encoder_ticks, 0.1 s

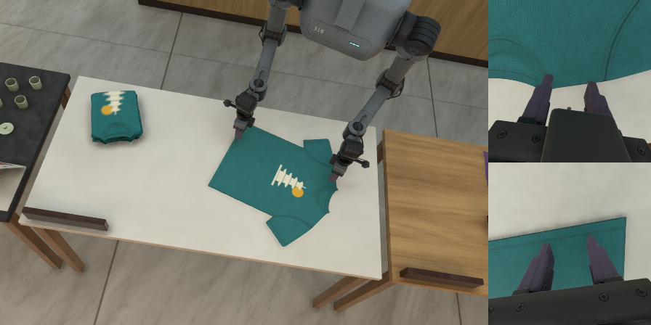R joints -23 3 -9 110 18 -87 -98, 294 -221 48, 0 0 -100, -100 1 0, 45. L joints -21 4 -12 110 21 -88 -99, 298 216 48, 0 0 -100, -100 0 0, 45. Torso joints 665. Base. Camera 1258 23 1555, -48 -10 -87, -40 91 12
1792,2079,1943,3303,2257,1053,929,45,1804,2094,1916,3296,2284,1050,927,45,665,0,0,2048

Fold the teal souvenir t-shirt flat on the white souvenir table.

1794,2066,1955,3272,2249,1081,922,44,1805,2078,1928,3266,2275,1080,920,46,665,0,0,2048
